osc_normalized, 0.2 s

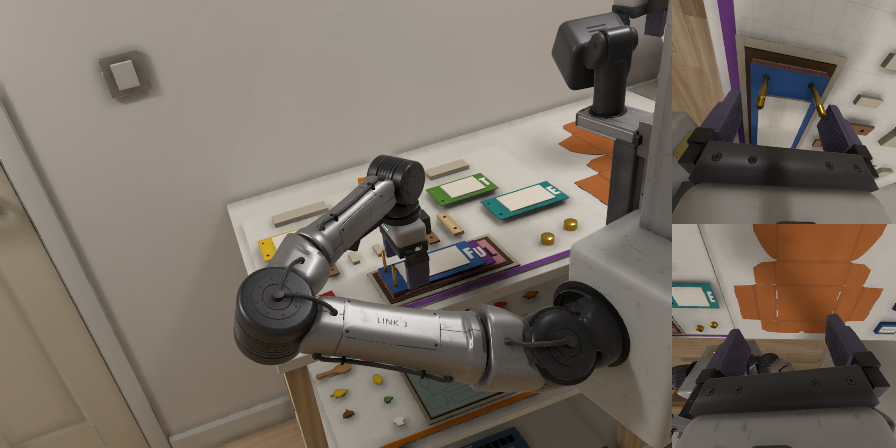R 402 -372 273, 0 0 -100, 0 -100 0, 94. L 349 255 48, 0 0 -100, 98 -21 0, 94. Base. Camera -381 684 684, 78 -33 -53, -48 -86 -16

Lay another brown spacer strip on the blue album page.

[0.000, 0.000, 0.000, 0.000, 0.000, 0.000, -1.00, 0.035, -0.023, 0.185, 0.000, 0.000, 0.000, -1.00, 0.000, 0.000, 0.000]
